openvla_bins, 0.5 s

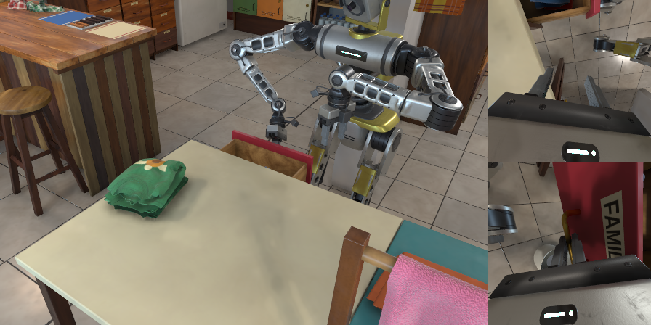R 129 -25 1703, -7 99 -10, -44 -12 -89, 10. L 286 -78 1345, 0 83 56, 83 -31 46, 62. Base. Camera 1659, 1 -83 -56

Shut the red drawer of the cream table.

114 140 111 128 128 128 0 128 128 128 128 128 128 143 128 128 128
